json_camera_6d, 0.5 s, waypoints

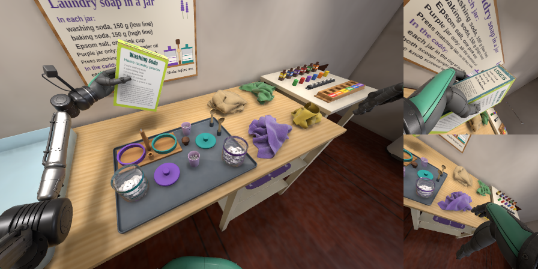R 411 -21 314, 0 72 69, -21 -68 71, 96, tips 15 -12 123, 21 106 124, 4 106 125, -13 107 122, -28 104 102. L -286 -229 541, 94 -30 19, 35 70 -63, 49, tips 15 -13 124, 20 -77 125, 4 -76 125, -13 -75 121, -28 -75 110. Base. Head 3 37. Camera 497, -1 -72 -70
{"right": {"position": [0.411, -0.021, 0.314], "rotation": [-0.977, 0.149, -0.152, -0.213, -0.676, 0.705], "gripper": 0.096, "thumb": [0.015, -0.012, 0.123], "index": [0.021, 0.106, 0.124], "middle": [0.004, 0.106, 0.125], "ring": [-0.013, 0.107, 0.122], "little": [-0.028, 0.104, 0.102]}, "left": {"position": [-0.286, -0.229, 0.541], "rotation": [-0.056, -0.653, -0.755, 0.346, 0.696, -0.628], "gripper": 0.049, "thumb": [0.015, -0.013, 0.124], "index": [0.020, -0.077, 0.125], "middle": [0.004, -0.076, 0.125], "ring": [-0.013, -0.075, 0.121], "little": [-0.028, -0.075, 0.110]}, "base": [0.000, 0.000, 0.000], "head": [0.050, 0.645]}

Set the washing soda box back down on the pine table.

{"right": {"position": [0.411, -0.021, 0.313], "rotation": [-0.977, 0.146, -0.155, -0.213, -0.676, 0.705], "gripper": 0.096, "thumb": [0.015, -0.012, 0.123], "index": [0.021, 0.106, 0.124], "middle": [0.004, 0.106, 0.125], "ring": [-0.013, 0.107, 0.122], "little": [-0.028, 0.104, 0.102]}, "left": {"position": [-0.376, -0.233, 0.579], "rotation": [-0.040, -0.643, -0.765, 0.437, 0.677, -0.592], "gripper": 0.034, "thumb": [0.018, -0.045, 0.117], "index": [0.020, -0.060, 0.121], "middle": [0.004, -0.070, 0.124], "ring": [-0.012, -0.074, 0.122], "little": [-0.028, -0.075, 0.110]}, "base": [0.000, 0.001, 0.000], "head": [0.049, 0.645]}
